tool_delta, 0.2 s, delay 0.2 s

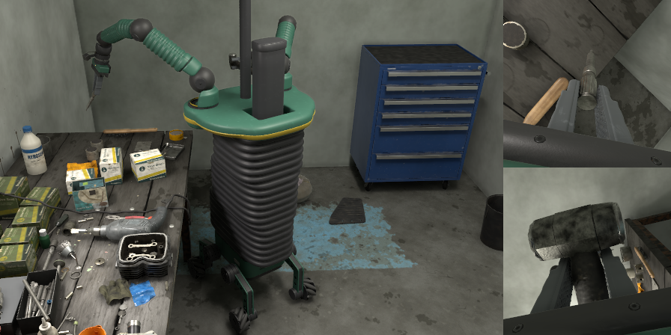R -96 798 2612, -98 0 -20, 1 100 0, 33. L -738 809 2203, -30 95 -1, -52 -15 84, 20. Base. Camera 1048, 0 49 87, 100 0 0

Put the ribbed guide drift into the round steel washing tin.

R499497500500500500468 L594478530499512519480 B500500500
